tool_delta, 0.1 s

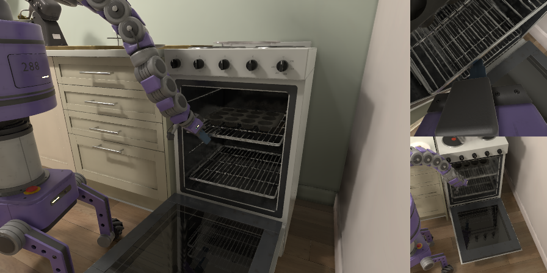R 3 350 930, 55 75 37, 56 0 -83, 0. Base. Camera 619, 0 34 94, 100 1 0

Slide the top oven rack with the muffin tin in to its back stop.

R506495505500500500501 B500500500
